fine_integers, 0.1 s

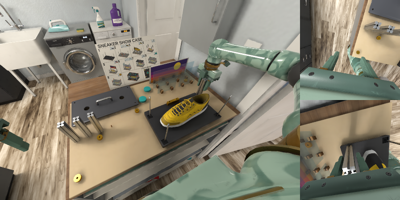R 451 -527 984, 0 0 -100, -100 0 0, 38. L 381 260 1099, 0 0 -100, 0 -100 0, 66. Base. Head -26 47. Camera 124 -35 1413, 61 -30 -73, -43 -90 0
45093,-52677,98377,-22227,22170,19,3784,38108,26013,109948,31398,15,38,6555,0,0,0,-4493,8219

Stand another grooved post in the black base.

45140,-52688,99240,-22227,22157,22,3784,38112,26023,109942,31397,16,36,6555,7,1,0,-4480,8218
